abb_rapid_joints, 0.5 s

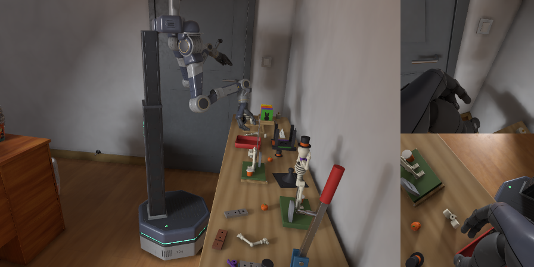R joints 53 17 -69 94 -6 -109 -163, 410 -299 152, 55 -37 -75, -83 -16 -54, 34, tips 15 22 124, 24 72 125, 6 71 125, -10 40 66, -21 39 60. L joints 38 29 1 106 19 -80 47, 536 433 409, 66 -36 -65, -48 -88 1, 14, tips 15 -26 124, 15 -68 125, 7 -44 74, -10 -40 66, -22 -39 59. Torso joints 759. Base. Camera -216 -1655 648, 22 91 -35, 97 -23 1
T_ROB_R: MoveAbsJ [53.4,16.8,-69.1,94.4,-6.1,-109.4,-162.6], vmax, fine, tool0;
T_ROB_R: g_MoveTo 34.4;
T_ROB_R: Set_thumb [15.2,22.1,124.4];
T_ROB_R: Set_index [23.5,71.6,125.3];
T_ROB_R: Set_middle [6.2,71.4,125.2];
T_ROB_R: Set_ring [-9.6,40.1,66.4];
T_ROB_R: Set_little [-20.8,38.7,59.6];
T_ROB_L: MoveAbsJ [37.8,29.0,1.1,106.4,18.9,-79.9,46.7], vmax, fine, tool0;
T_ROB_L: g_MoveTo 14.2;
T_ROB_L: Set_thumb [15.3,-26.5,124.5];
T_ROB_L: Set_index [15.5,-67.8,125.1];
T_ROB_L: Set_middle [6.6,-43.6,73.7];
T_ROB_L: Set_ring [-10.0,-40.0,65.8];
T_ROB_L: Set_little [-21.6,-39.3,59.5];
Set_torso [759.3];
Set_base [0.0,0.0,0.0];

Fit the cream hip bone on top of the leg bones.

T_ROB_R: MoveAbsJ [44.4,28.1,-57.0,74.9,16.0,-112.7,-157.7], vmax, fine, tool0;
T_ROB_R: g_MoveTo 34.6;
T_ROB_R: Set_thumb [15.3,22.3,124.3];
T_ROB_R: Set_ring [-9.7,39.6,66.0];
T_ROB_R: Set_little [-20.6,38.7,59.5];
T_ROB_L: MoveAbsJ [37.8,29.0,1.1,106.5,18.9,-80.0,46.7], vmax, fine, tool0;
T_ROB_L: g_MoveTo 14.0;
T_ROB_L: Set_thumb [15.3,-26.6,124.5];
T_ROB_L: Set_index [15.4,-67.6,125.0];
T_ROB_L: Set_middle [6.5,-43.8,73.1];
T_ROB_L: Set_ring [-10.0,-39.9,65.8];
T_ROB_L: Set_little [-20.8,-39.3,58.9];
Set_base [0.0,-0.1,0.0];
